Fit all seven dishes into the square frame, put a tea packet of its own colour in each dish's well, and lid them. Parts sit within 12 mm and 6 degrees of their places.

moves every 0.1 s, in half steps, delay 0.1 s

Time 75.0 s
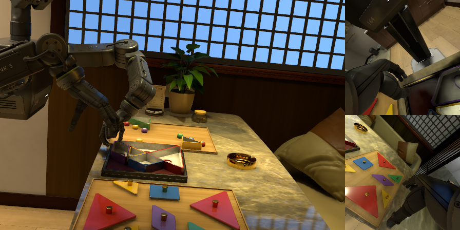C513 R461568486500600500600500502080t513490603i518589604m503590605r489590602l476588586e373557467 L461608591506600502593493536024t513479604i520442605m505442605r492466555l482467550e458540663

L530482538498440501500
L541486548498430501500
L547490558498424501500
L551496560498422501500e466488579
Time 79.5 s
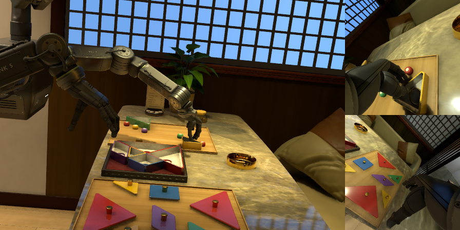C513 R461568486500600500600500502080t513490603i518589604m503590605r489590602l476588586e373558467 L534623675500600500432500427011t513473604i520449605m505450606r492466555l482467550e452551684

L497512502t499496500i500505500m500506500
Lt500496500i500506500m500506500
Lt500495500i500505500m500501500
Lt500499499i500502499m500502499
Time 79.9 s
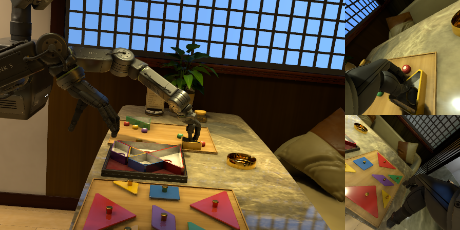C513 R461568486500600500600500502080t513490603i518589604m503590605r489590602l476588586e373558467 L534625676500600500432500427001t512469605i520455606m505456606r492466555l482467550e452552684

Lt502483493i498508496m499509495r500500499l500500499
L499498503t504469483i496516492m498517490r500500497l500500498
L499492503t507460472i495519488m498520486
L498482501r500500498l501500498
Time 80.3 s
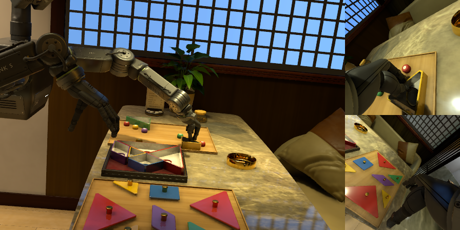C513 R461568486500600500600500502080t513490603i518589604m503590605r489590602l476588586e373558467 L534625676500600500432500427000t512468604i518458605m505458605r492466553l482467548e452552684

L498466501t507461473i496521488m498520487r500500498l501499498
L497450499499502498500t507462474r500500498e494468509
L496434498500508500500m498520486r500500498l500500498
L494430490498520501500
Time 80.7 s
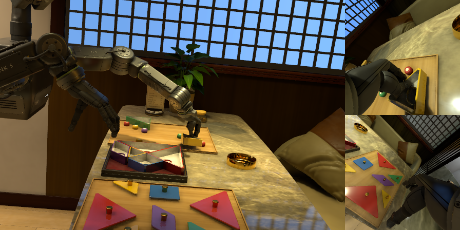C513 R461568486500600500600500502080t513490603i518589604m503590605r489590602l476588586e373557467 L534620676500600500431500427000t513466603i519457605m505457605r492466551l483466546e451547686

L487438468498538501500r500500498l500500498
L480454444500552500500
L474470420500564500500
L469480407500568500500t506462474r500499499l500499499e488480514
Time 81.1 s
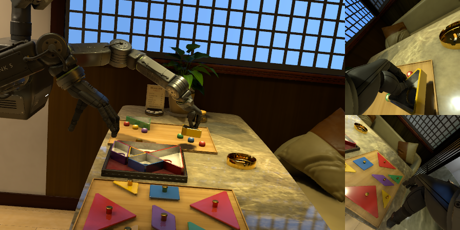C513 R460568486500600500600500502080t513490603i518589604m503590605r489590602l476588586e373557467 L532610669500600500417500444000t513466604i519457605m505457605r492466549l482466544e447542690

L469490402498570501500e492488510
L468494400498570501500e494492506
L466498399498570501500r499499499l500499499e498496501
L464500395499570498500e505496492
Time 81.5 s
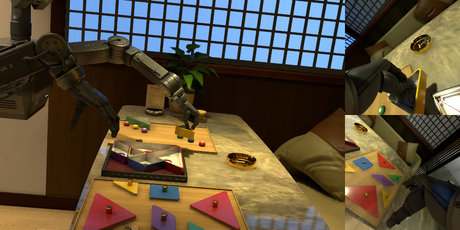C513 R461568486500600500600500502080t513490603i518589604m503590605r489590602l476588586e373557467 L527608653500600500402500481000t512466603i519457605m505457605r492465548l482465543e446540692

L464500391499570498500
L464500391498570501500
L466498390498568501500
L466498390498568501500
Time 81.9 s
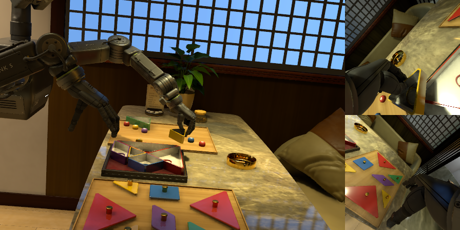C513 R461568486500600500600500502080t513490603i518589604m503590605r489590602l476588586e373558467 L522608635500600500402500522000t512466603i519457605m505457605r491464547l482465543e448540689

L465500388498570501500e522504463
L463500389498570501500e525506457
L466498390497570499500
L464498391497570499500
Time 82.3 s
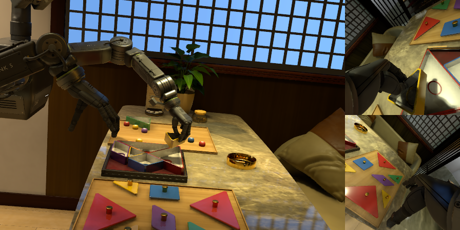C513 R461568486500600500600500502080t513490603i518589604m503590605r489590602l476588586e373558467 L516609616500600501419499558000t512466603i519457605m505457605r491464547l482465543e452540683

L466498394497570499500
L466500399500570500500
L469504402500568500500
L468506405500568500500
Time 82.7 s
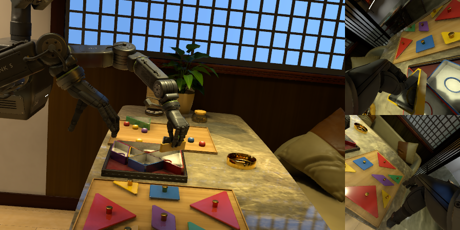C513 R461568486500600500600500502080t513490603i518589604m503590605r489590602l476588586e373558467 L511609598500600501448499586000t512466603i519457605m505457605r491464547l482465543e456547674

L471512414497562499500e519544432
L476514430497556499500e516542434
L482516450497544499500
L487516468499536498500
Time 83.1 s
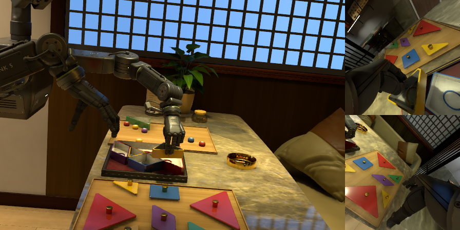C513 R461568486500600500600500502080t513490603i518589604m503590605r489590602l476588586e373557467 L507611584500600500482500598000t512466603i519457605m505457605r491464547l482465543e459554663

L491514482499524498500
L496510493500516500500
L497506499500508500500
hold
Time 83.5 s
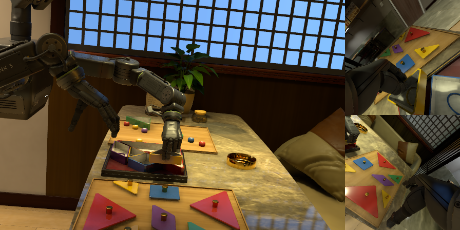C513 R461568486500600500600500502080t513490603i518589604m503590605r489590602l476588586e373557467 L506613580500600500496500600000t512466603i519457605m505457605r491464547l482465543e460558659

hold
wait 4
L498496504
Lt505462475r500499499
hold
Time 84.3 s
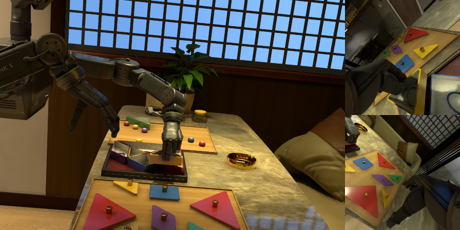C513 R461568486500600500600500502080t513490603i518589604m503590605r489590602l476588586e373557467 L506613580500600500497500600000t512466604i519457605m505457605r491464547l482465543e460558660

hold
L497500502495502499500
L495502503489506497500
L493506504484508496500
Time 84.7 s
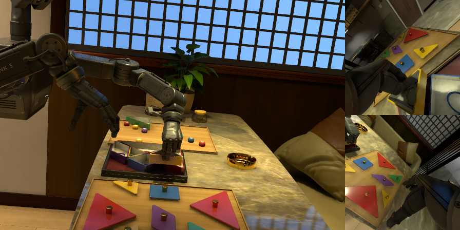C513 R461568486500600500600500502080t513490603i518589604m503590605r489590602l476588586e373557467 L505614580501600497498503600000t512466604i519457605m505457605r491464547l482465543e459559660

L493508504484508496500
L495514503487504498500
L497522502
L497526502
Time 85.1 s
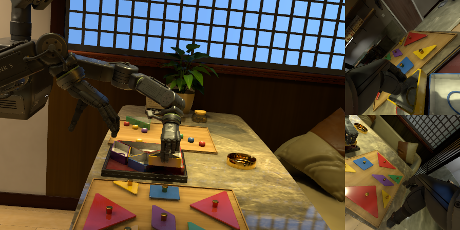C513 R461568486500600500600500502080t513490603i518589604m503590605r489590602l476588586e373557467 L505616580502599490501510599000t512466604i519457605m505457605r491464547l482465543e458563663

L498526504
L499518505
L497510507
L499508505
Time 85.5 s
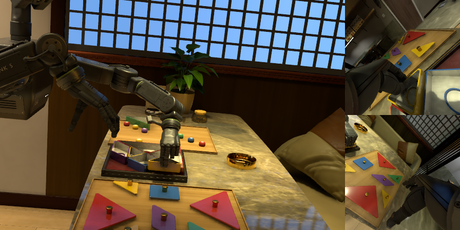C513 R461568486500600500600500502080t513490603i518589604m503590605r489590602l476588586e373557467 L505620581502599489501511599000t512466604i519457605m505457605r491464547l482465543e458566663

L498508504
L499512503
L498516501
L501516502
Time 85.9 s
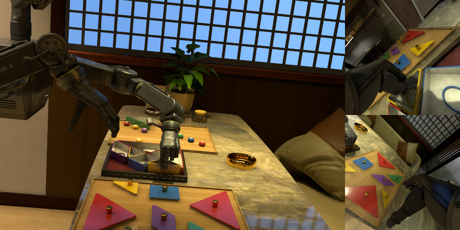C513 R461568486500600500600500502080t513490603i518589604m503590605r489590602l476588586e373557467 L505622581502599489501511599000t512466604i519457605m505457605r491464547l482465543e458567663

L501514502
L501508502
hold
hold
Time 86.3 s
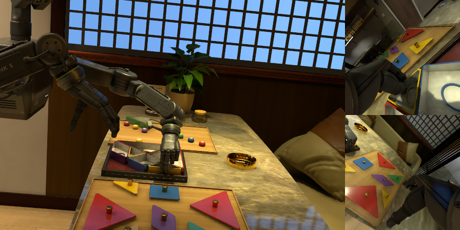C513 R460568486500600500600500502080t513490603i518589604m503590605r489590602l476588586e373557467 L505624581502599489501511599000t512466604i519457605m505457605r491464547l482465543e458568662

hold
L498500501t502479491i498511495m499511494
Lt500501500i500501500m500501500
L498498501i500499500m500499500
Lt500501500i499498500m500498500
Lt500501499i499498499m500498499
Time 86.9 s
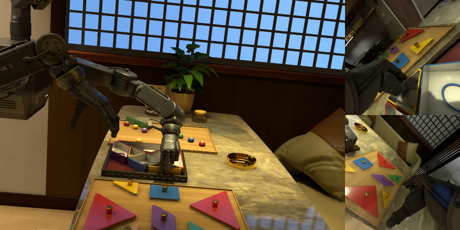C513 R461568486500600500600500502080t513490603i518589604m503590605r489590602l476588586e373557467 L505624581502599489501511599001t512469604i520455606m505456606r491464547l482465543e458568662

Li500497500m500497500
Lt500508500i499491500m500491500r500501503l500501503
Lt500511501i500488500m500488500
Lt500508501r500502506l501502505
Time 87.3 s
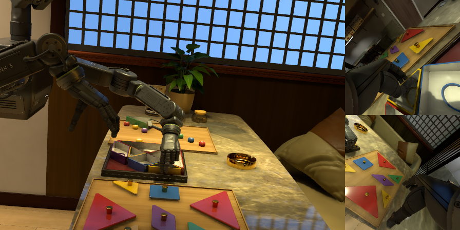C513 R461568486500600500600500502080t513490603i518589604m503590605r489590602l476588586e373557467 L505624581502599489501511599016t512476604i519447605m505447605r491465549l482466545e458568662

Lr500500503l500500503
Lr500500503l500500502
Ll500500501
Lr500500502l500500501
hold
L498496501l500500501
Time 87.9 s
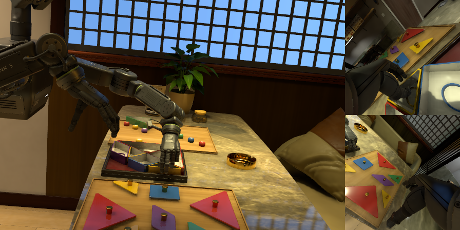C513 R461568486500600500600500502080t513490603i518589604m503590605r489590602l476588586e373557467 L505624581502599489501511599025t512480605i520442605m505442605r492465554l481466549e458568662

L498494501r500501501
L498486501e501486502
L498476504
L497460507
L495444515500498500500
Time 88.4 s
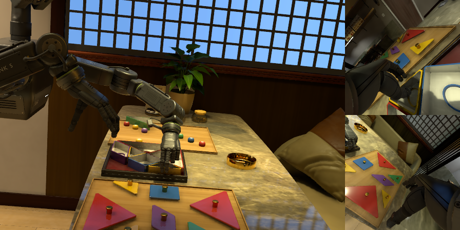C513 R461568486500600500600500502080t513490603i518589604m503590605r489590602l476588586e373557467 L505621581502599489501511599025t512480605i520442605m505442605r492466555l481466549e458566663

L493438539502490499500
L488444577504478500500e484448582
L485460614505468501500e469446610
L482476640507460503500
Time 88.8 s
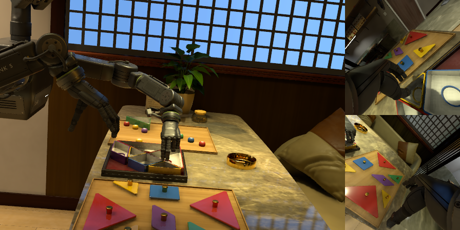C513 R461568486500600500600500502080t513490603i518589604m503590605r489590602l476588586e373558467 L505612589503600491493509599025t512480605i520442605m505442605r492466555l481466549e456558675

L479490653507456503500
L479496658507454503500
L478500661508454505500e425474611
L478500661508454505500e419474598
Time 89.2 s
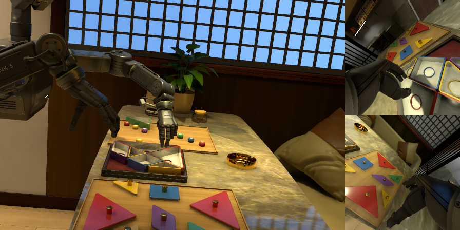C513 R461568486500600500600500502080t513490603i518589604m503590605r489590602l476588586e373558467 L502610614504600495469506595025t512480605i520442605m505442605r492466555l481466549e445552695

L478500661508454505500e416476589
L478500661508454505500
L481500661507454508500
L481500661507454508500
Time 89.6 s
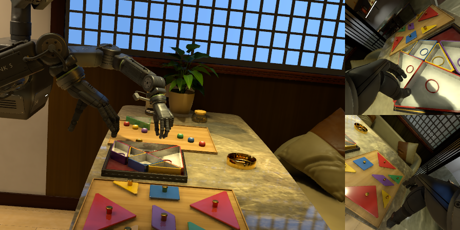C513 R460568486500600500600500502080t513490603i518589604m503590605r489590602l476588586e373557467 L498610641502600500444501583025t512480605i520442605m505442605r492466555l481466549e429549710

L481500661507454508500
L479500662507454508500
L479500662507454508500e418500538
L479500662507454508500e421500532
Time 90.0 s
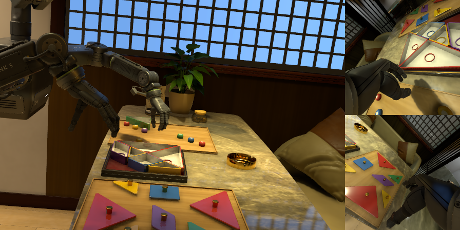C513 R461568486500600500600500502080t513490603i518589604m503590605r489590602l476588586e373557467 L495610668497600503425496566025t512480605i520442605m505442605r492466555l481466549e414550719

L481500661506454506500e431502525
L481500661504454507500e440504517
L482500663504454507500
L480500664503454510500
